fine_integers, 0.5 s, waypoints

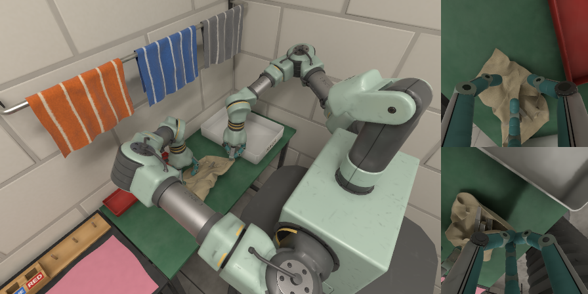R 428 -160 905, 0 10 -99, -100 0 0, 0, tips 0 -6 142, 1 4 139, -10 -2 142. L 534 16 875, -5 1 -100, 100 8 -5, 48, tips 0 32 147, 27 -16 147, -27 -16 147. Base. Camera 49 362 1625, 45 -53 -72, -78 -62 -3
42754,-16013,90498,-21684,21721,1129,0,0,-568,14195,77,398,13934,-959,-243,14207,53358,1598,87468,-20985,-22754,444,4780,0,3249,14715,2741,-1576,14680,-2741,-1569,14654,0,0,0

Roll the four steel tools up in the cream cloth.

42751,-16021,90496,-21687,21717,1133,2663,0,1428,12733,-2152,-1229,11833,2178,-1266,11682,53255,677,87416,-23082,-18109,1896,4766,0,3259,14713,2819,-1635,14677,-2730,-1549,14659,1,-2,2
